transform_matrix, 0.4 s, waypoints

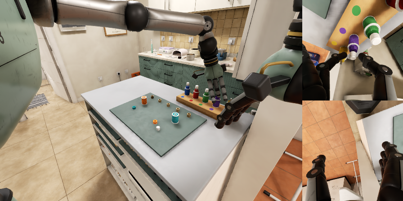R 446 -191 244, 0 0 -100, 0 100 0, 126, tips 0 -75 145, 23 74 147, 0 74 147, -23 74 147. L 758 145 113, 23 -26 -94, 71 71 -2, 25, tips 0 22 145, 23 -102 130, 0 -21 146, -23 -102 129. Base. Camera 211 -253 422, 36 79 -49, 90 -44 -5
right matrix: -1.000 0.000 -0.002 0.446 0.000 1.000 0.000 -0.191 0.002 0.000 -1.000 0.244; gripper: 0.126; thumb: 0.000 -0.075 0.145; index: 0.023 0.074 0.147; middle: 0.000 0.074 0.147; ring: -0.023 0.074 0.147
left matrix: -0.668 0.708 0.228 0.758 0.659 0.705 -0.260 0.145 -0.345 -0.023 -0.938 0.113; gripper: 0.025; thumb: 0.000 0.022 0.145; index: 0.023 -0.102 0.130; middle: 0.000 -0.021 0.146; ring: -0.023 -0.102 0.129
base: 0.000 0.000 0.000

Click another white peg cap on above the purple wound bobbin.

left matrix: -0.668 0.708 0.228 0.752 0.659 0.706 -0.260 0.140 -0.345 -0.023 -0.938 0.132; thumb: 0.000 0.023 0.145; ring: -0.023 -0.103 0.129
